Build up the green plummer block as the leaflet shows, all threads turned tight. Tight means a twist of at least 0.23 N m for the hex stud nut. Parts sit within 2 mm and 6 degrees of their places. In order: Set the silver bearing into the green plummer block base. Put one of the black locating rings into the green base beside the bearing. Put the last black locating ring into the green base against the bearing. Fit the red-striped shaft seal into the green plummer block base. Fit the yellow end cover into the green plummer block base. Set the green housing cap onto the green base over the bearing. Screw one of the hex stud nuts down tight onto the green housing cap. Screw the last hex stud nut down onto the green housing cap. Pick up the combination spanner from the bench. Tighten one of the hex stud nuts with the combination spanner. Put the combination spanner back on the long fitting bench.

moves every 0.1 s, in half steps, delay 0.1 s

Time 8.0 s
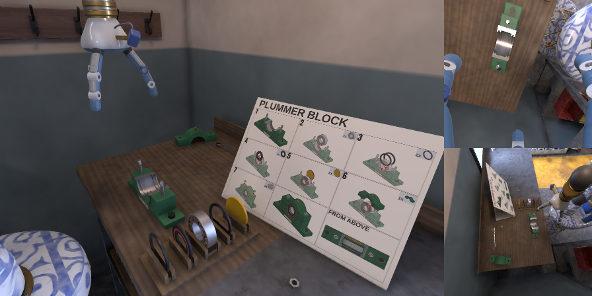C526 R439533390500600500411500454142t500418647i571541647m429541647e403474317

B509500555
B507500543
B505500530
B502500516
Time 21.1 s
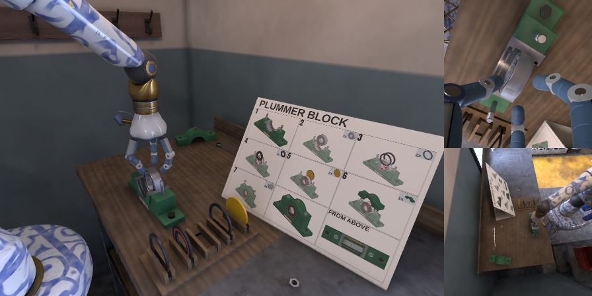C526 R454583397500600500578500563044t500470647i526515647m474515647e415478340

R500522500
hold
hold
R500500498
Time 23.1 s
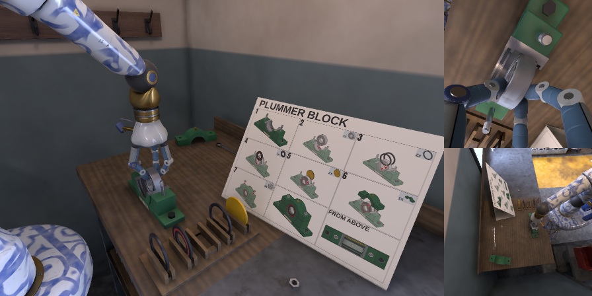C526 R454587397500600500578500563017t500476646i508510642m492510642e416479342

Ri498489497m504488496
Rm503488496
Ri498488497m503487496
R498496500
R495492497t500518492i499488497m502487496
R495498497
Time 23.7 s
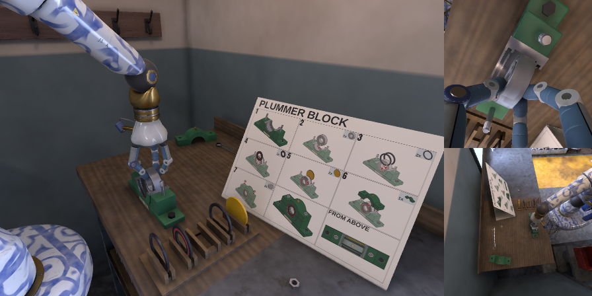C526 R454587397500600500578500563017t500475647i509508643m492508643e416479342

R496504497
R498504498i500489497m500487496
hold
Rt500519491i502488497
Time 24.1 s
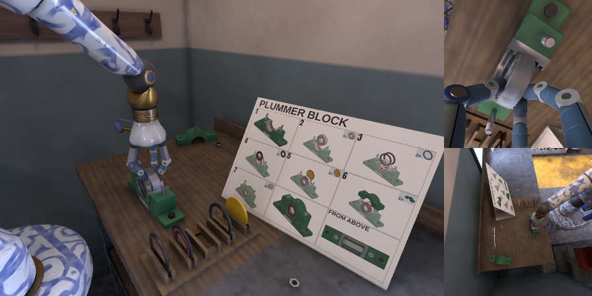C526 R453587396501600500578499563017t500475647i509508643m492508643e415478341

Rt500517492i491492493m509491493
hold
R498498500
R498494500t500516493i493490495m507490494
hold
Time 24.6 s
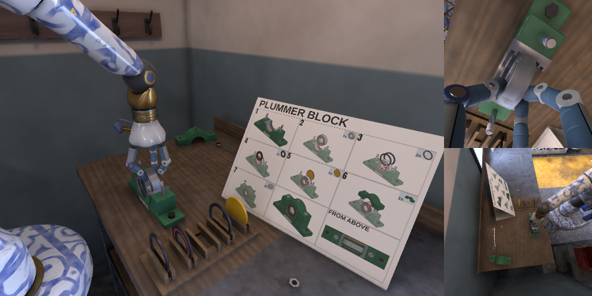C526 R453587396500600500578500563016t500476646i507509642m493509642e415478341

hold
R500500500
R500502500
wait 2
Rt500509497i496495497m504495497
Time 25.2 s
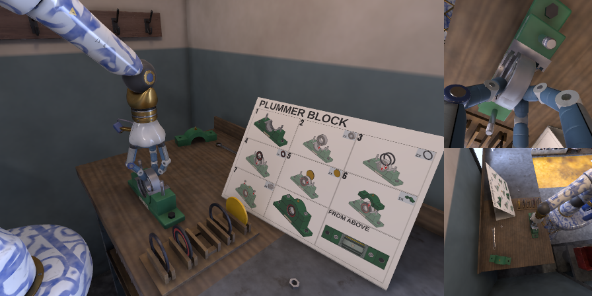C526 R453587396500600500578499563016t500476646i507509642m493509642e415478341

Rt500500501i499500500m501500500
Rt500499500i501500500m499500500
Rt500499499i502500500m498501500
Rt500498499i503501500m498501500
Rt500498499i503501500m497501500
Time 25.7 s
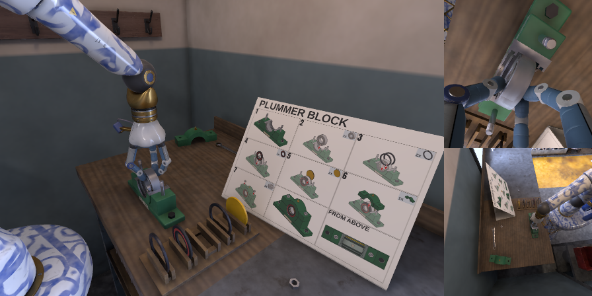C526 R453587396500600500578500563019t500473647i508510643m492510643e415478341

Rt500492500i515506502m485506502
R500500498t500490500i523508503m480507503
Rt500494500i524509503m483505503
Rt500499500i514504502
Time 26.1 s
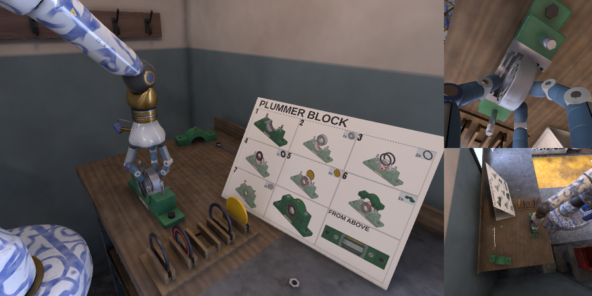C526 R453587396500600500578500563041t500466646i521516645m480515645e415478341

Ri503500501m496501501
Ri497498500
hold
Ri498499500m499500500
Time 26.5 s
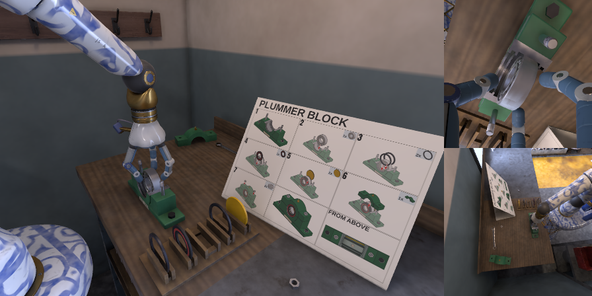C526 R453587396500600500578500563055t500465646i532519646m471518646e415478341

hold
hold
R500488500
R500474500
R500462500
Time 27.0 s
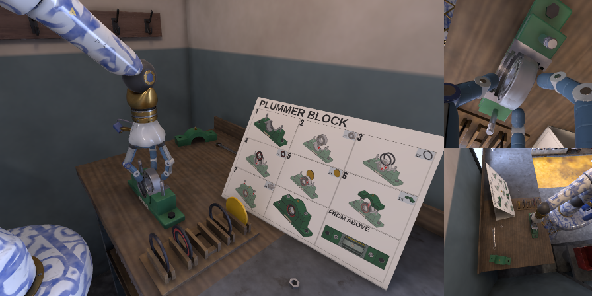C526 R453586396500600500578500563054t500465646i530518646m470518646e415478341

R500458500
R500462500
R500470500
R500484500
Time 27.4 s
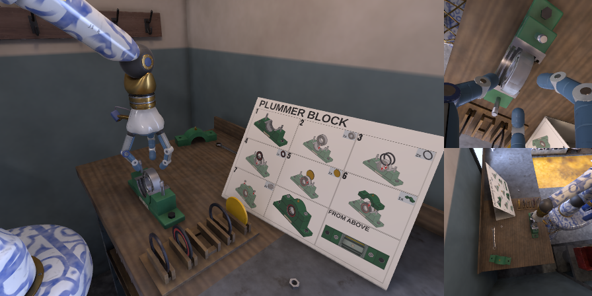C526 R453578396500600500578499563054t500465646i530518646m470518646e413477337

hold
hold
hold
Rt500498501i502501501m498501501
Rt500487504i512507504m488507504
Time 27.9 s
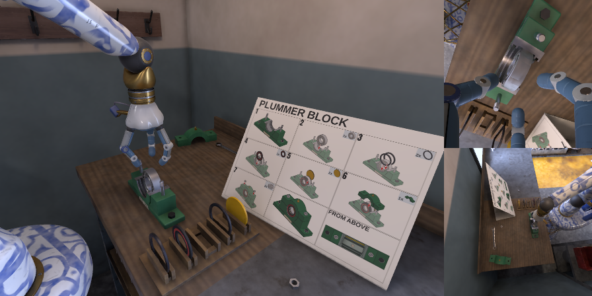C526 R453576396500600500578500563054t500465646i530518646m470518646e412477336

Rt500473504i526515504m474515504
Rt500461500i531518500m469518500
Rt500468497i528516496m471516496
Rt500482496
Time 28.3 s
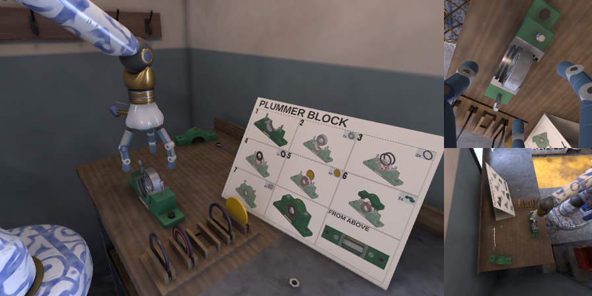C526 R453576396500600500578500563121t500430650i558534650m442534650e412477336

Rt500493497
hold
hold
hold
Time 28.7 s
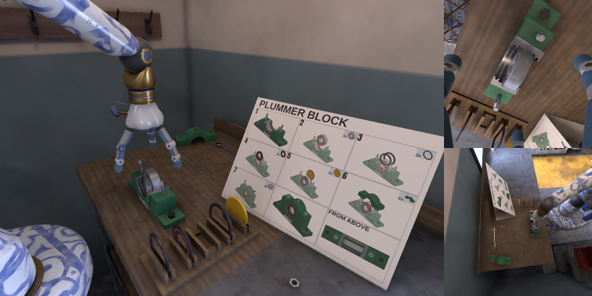C526 R453576396500600500578500563142t500418646i570541647m429541647e412477336

R506500483t500510500i496497500m505498500
R511500464t500514501i491494500m510495500
R519500438t500512500i490494500m510494500
R525500419t500507500i491495500m509495500
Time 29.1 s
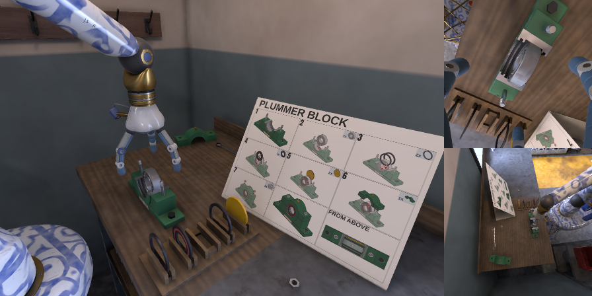C526 R455576391500600501578499563129t500429647i563536647m437537647e412476334

R527498406t500505500i491495500m509495500
R531498398t500504500i491495500m509495500
R531500396t500505500i491495500m509495500
R531500396t500506500i491495500m509494500
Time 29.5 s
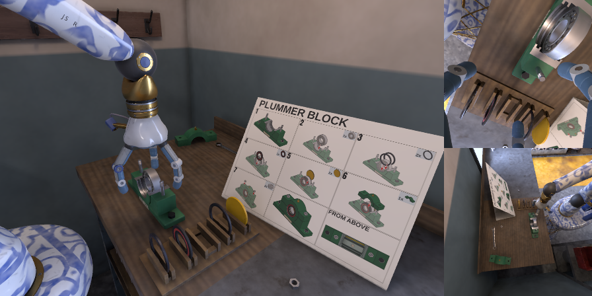C526 R461576370500600501578499563107t500436647i552530647m448530647e408475324

R531500396t500507500i490495500m509494500
R530504400t500508500i490495500m510494500
R526512411498500502500t500508500i490494496m510494496
R521522427t500508500i490494492m510494492
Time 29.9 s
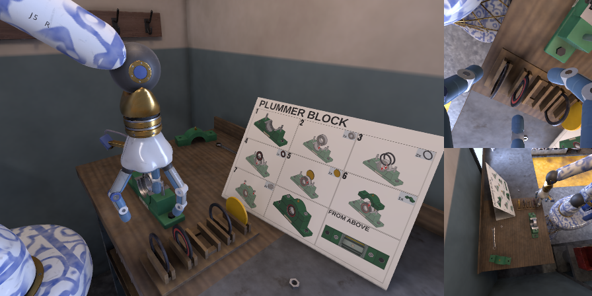C526 R468577348500600501578499563083t500446647i541524647m459523647e404474317

R515530454t500508500i490494488m510494488
R508534481t500510496i490494489m510495489
R501522496t500511492i491494494m510495494
Rt500511488i491495497m509495497
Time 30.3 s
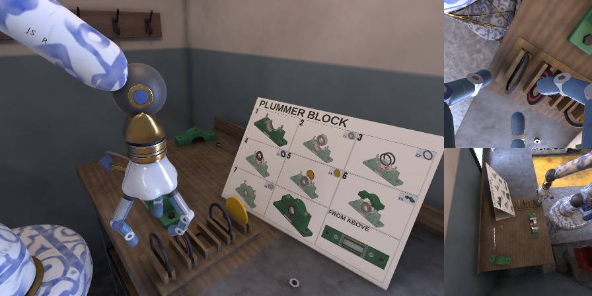C526 R470583340499600500578500563054t500458645i527516634m473516634e407474318

R500500500t500511490i491495499m509494499
Rt500510494i495497500m505497500
Rt500507497i496498500m504498500
Rt500506499i497498500m503499500
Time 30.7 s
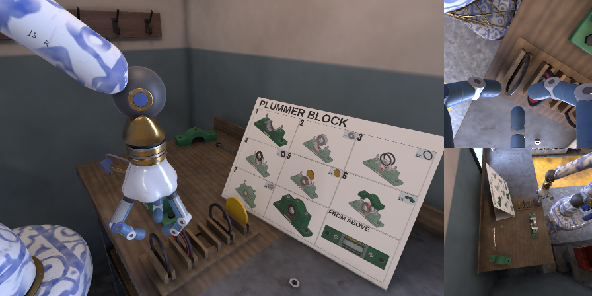C526 R470584340500600500578500563031t500472633i518511633m482510633e407474318

Rt500505500
Rt500504500
Rt500503500
Rt500503499i496498498m503498498
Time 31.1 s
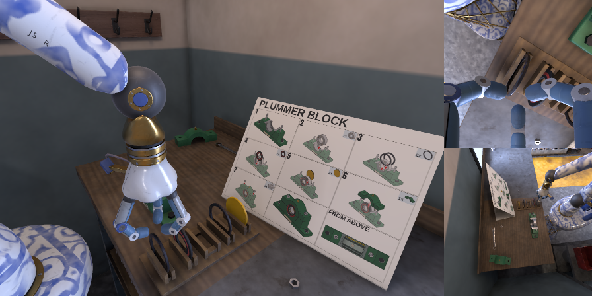C526 R470584340500600500578500563024t500478633i516509633m484509633e407474318

Rt500502500i499500500m500499500
Ri499499499m501499499
Rt500504498i495497497m505497497
Rt500501500i501500500m500500501
Rt500501501i503502502m498501502
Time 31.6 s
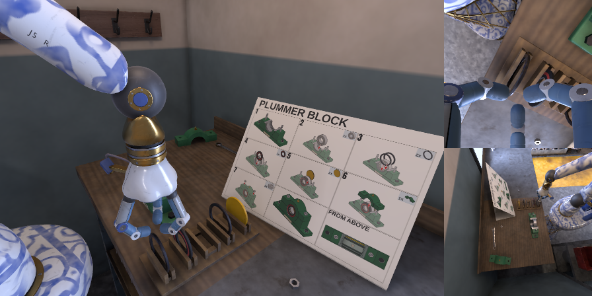C526 R470584340500600500578500563017t500481632i513507631m486508631e407474318

Rm497502502
hold
R500504500
R500512500
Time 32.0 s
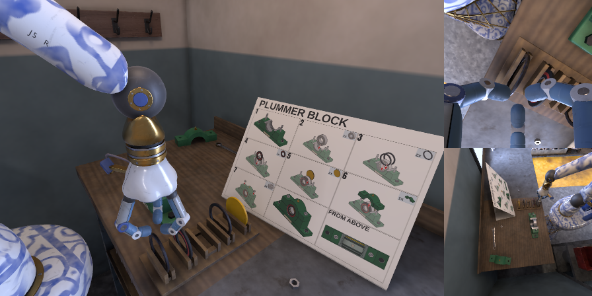C526 R470584340500600500578500563020t500482633i516509633m485509633e407474318

R500520500
R500524500
R500524500
R500522500
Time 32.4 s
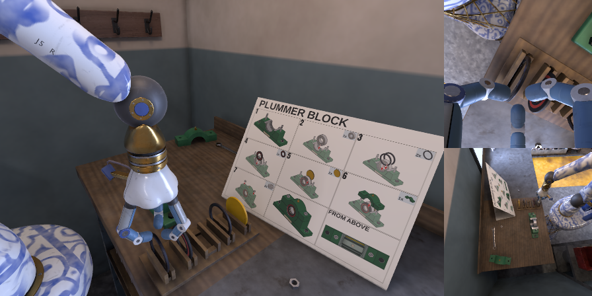C526 R470588340500600500578500563020t500482633i516509633m485509633e410475321

R500516500
hold
hold
hold
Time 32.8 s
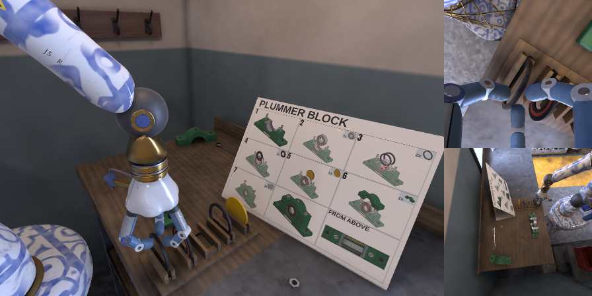C526 R470591340500600500578500563020t500482633i516509633m485509633e412475323

Rt500506500i495497500m504497500
hold
Rt500505500i495497500m505498500
Rt500505500i495497500m505498500
Rt500500499i495497500m505497500
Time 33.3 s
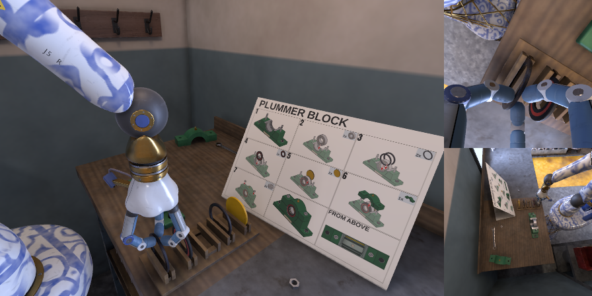C526 R470591340500600500578500563011t500487633i512507633m488507633e412475322

Rt500500499i499499499m501499499
Rt500503497i497498496m503497496
Rt500507496i495496494m505496495
Rt500508495i493495494m507495494
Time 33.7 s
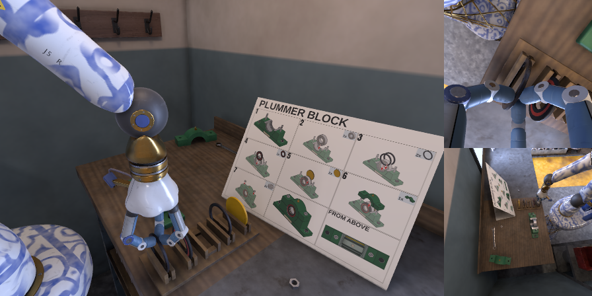C526 R470591340500600500578500563006t500487633i508505632m492505632e412475322

Rt500507496m505495496
R500492500m505495496
R500476500i495495496
R500460500
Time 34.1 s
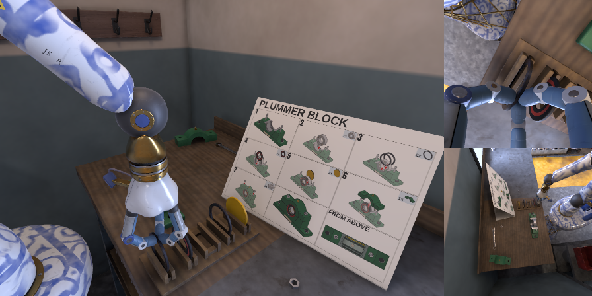C526 R470590340500600500578500563003t500489632i507505631m493505631e411475322

R502450500
R502446502
R499444504
R496442511500502500500
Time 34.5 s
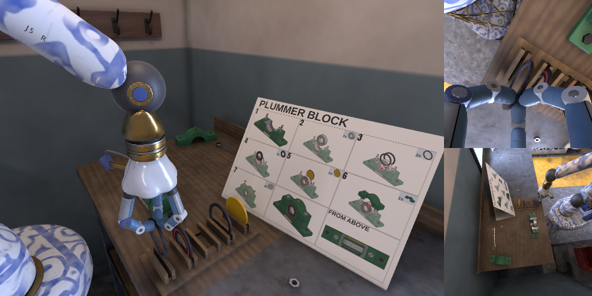C526 R470580340500600500578500563003t500489632i507505631m493505631e405474317

R491438523500502498500i496494496
R486440538
R479452555502498500500
R470468576502498500500
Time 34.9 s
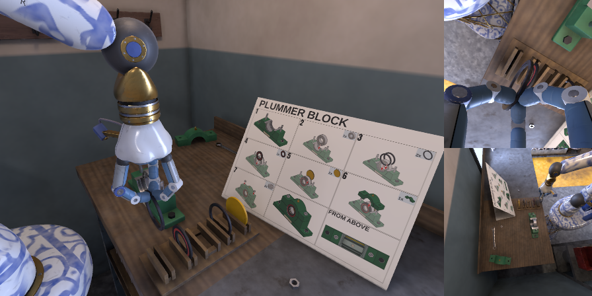C526 R468567345501600500578499562003t500489632i507505631m493505631e400475312

R464484589502500498500
R460494598
R461498602502500498500t500507495i496493496
R461502600504500499500
